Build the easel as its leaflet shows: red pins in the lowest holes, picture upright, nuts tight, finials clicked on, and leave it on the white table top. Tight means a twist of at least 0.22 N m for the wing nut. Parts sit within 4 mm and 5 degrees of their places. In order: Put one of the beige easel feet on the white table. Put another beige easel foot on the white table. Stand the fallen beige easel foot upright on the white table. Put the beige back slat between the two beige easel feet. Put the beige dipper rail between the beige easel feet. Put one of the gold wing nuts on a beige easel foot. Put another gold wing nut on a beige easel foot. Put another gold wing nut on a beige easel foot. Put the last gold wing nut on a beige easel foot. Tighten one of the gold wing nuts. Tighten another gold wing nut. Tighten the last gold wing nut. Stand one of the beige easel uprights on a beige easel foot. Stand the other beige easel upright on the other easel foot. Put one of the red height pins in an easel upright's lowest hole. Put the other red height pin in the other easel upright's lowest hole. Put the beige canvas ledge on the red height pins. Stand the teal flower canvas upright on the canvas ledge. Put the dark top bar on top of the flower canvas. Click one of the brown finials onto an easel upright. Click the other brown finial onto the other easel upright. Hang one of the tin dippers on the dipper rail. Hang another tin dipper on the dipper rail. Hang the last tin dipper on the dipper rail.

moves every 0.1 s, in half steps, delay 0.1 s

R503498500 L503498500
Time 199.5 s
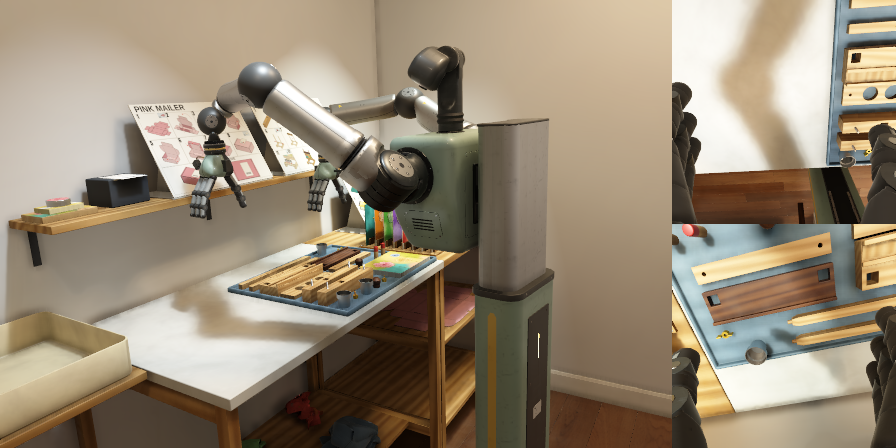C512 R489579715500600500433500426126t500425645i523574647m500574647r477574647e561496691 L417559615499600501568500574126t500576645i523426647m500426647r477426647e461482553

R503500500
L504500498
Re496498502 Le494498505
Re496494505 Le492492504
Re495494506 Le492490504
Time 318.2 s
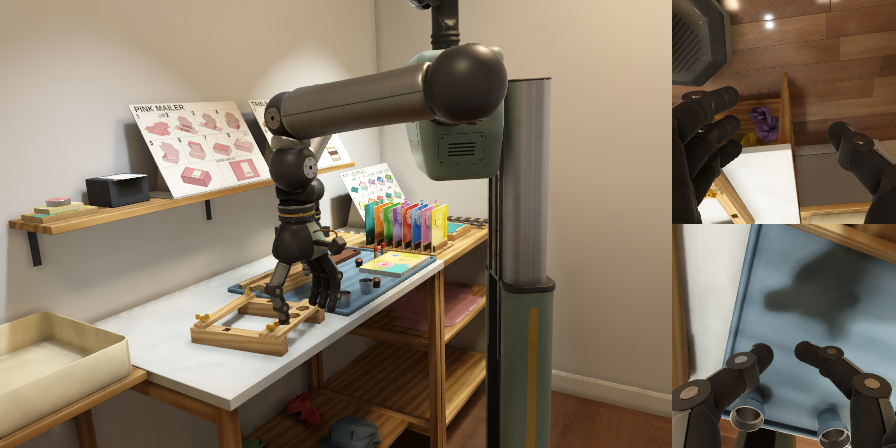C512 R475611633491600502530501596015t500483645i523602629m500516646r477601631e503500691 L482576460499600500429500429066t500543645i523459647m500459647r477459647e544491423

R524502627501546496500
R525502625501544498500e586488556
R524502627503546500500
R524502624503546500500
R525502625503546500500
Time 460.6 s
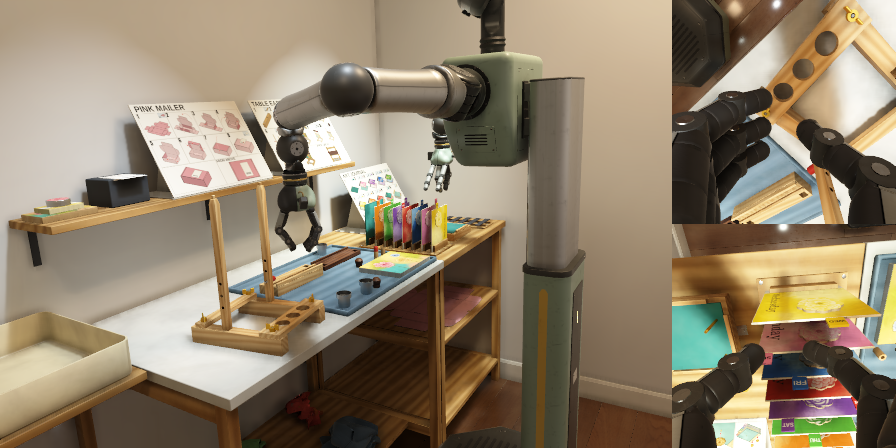C512 R595575750500600501445501417028t500476645i523601631m500522647r477603629e667490746 L473577568500600501402500480018t500519645i523482647m500483646r477482647e507489505

hold
hold
hold
hold
hold
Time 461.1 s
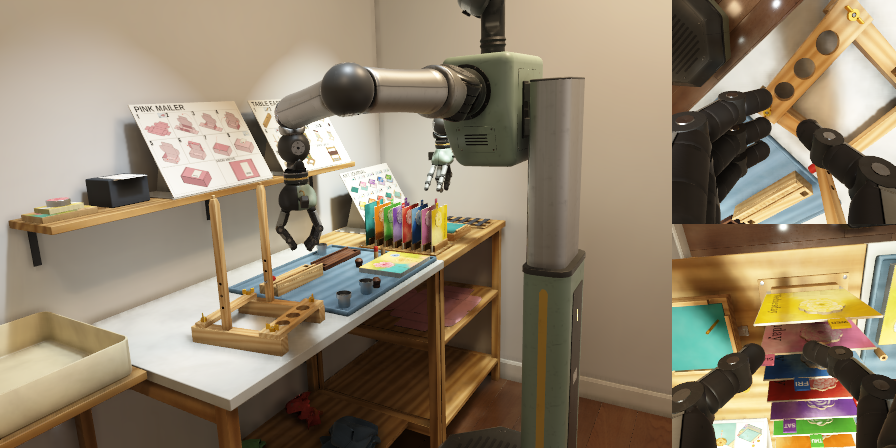C512 R596576751500600501444500417028t500476645i523601631m500522647r477603629e667490746 L474576568499600501402500480018t500519645i523482647m500483646r477482647e507489505

hold
Lt500509503i500488503m500492503r500488503
Lt500524506i500461504m500474506r500461504
Lt500545503i500436494m500456502r500436495
Lt500545499i500433481m500454497r500433481
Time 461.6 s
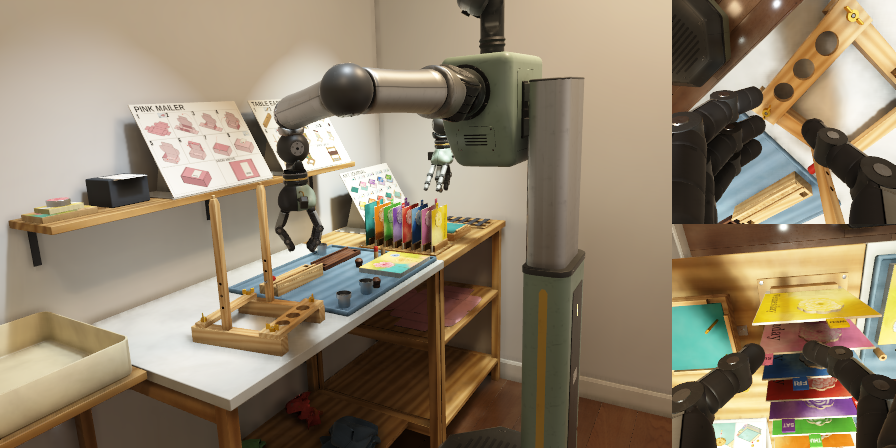C512 R596576751500600501445500417028t500476645i523601631m500522647r477603629e667490746 L474576568500600501402500480049t500532649i523458652m500466651r477458652e507489505

Lt500536495i500453479m500468495r500454479
Lm500484496r500477485
Lt500511496i500491493r500489492
Lt500505498i500496497r500496497
L503498502t500501499m500501500r500498498
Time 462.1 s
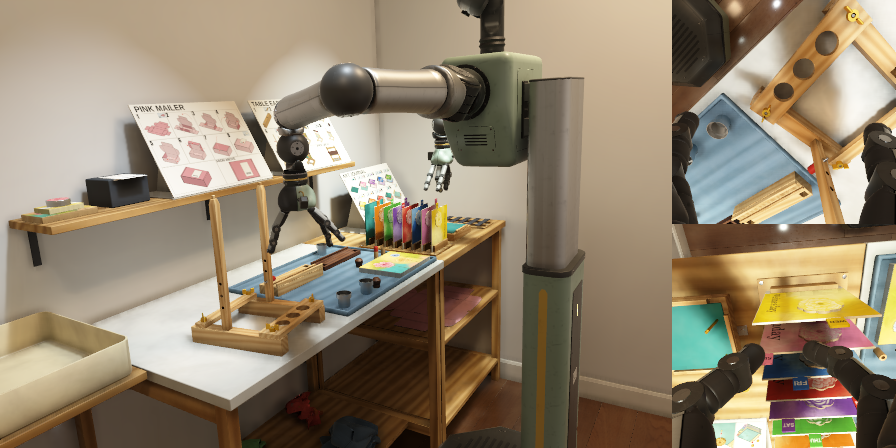C512 R596576751500600501445500417028t500476645i523601631m500522647r477603629e667490746 L473576568500600501402500480126t500573646i523400631m500427647r477399631e507489505

L510502520503504500500t500496500m500505500
L519508545504508498500t500492500m500508500
L529514575505510496500t500490499m500509499
L536518598507514498500t500490499m500510499
L542520610508516496500t500492499m500510499e444470580
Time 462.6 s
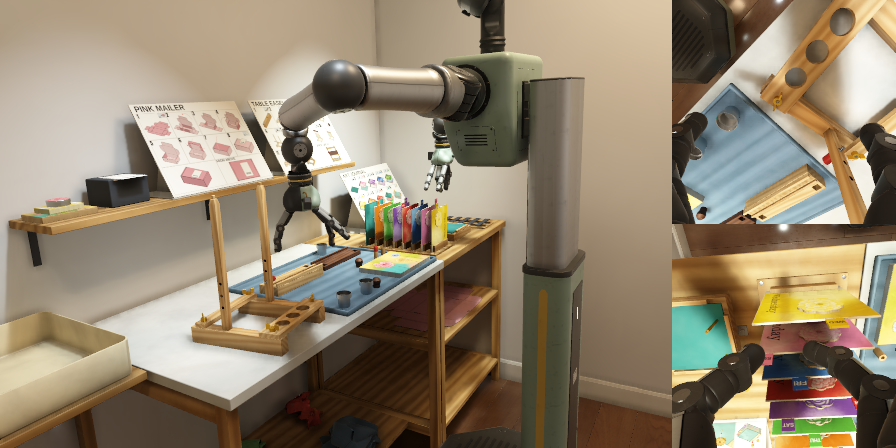C512 R596575751500600501445501417028t500476645i523601631m500522647r477603629e667490746 L478579581501600504401502487111t500565646i523397629m500437647r477397629e499485515

L545520615509518494500t500493500m500510500e444478590
L543520616511518496500t500494500m500510500e449500590
L543522616511518496500t500493499m500511500e454510590
L544522614511518496500t500493499m500511500e459508600
L543522616511516496500t500492500m500511500
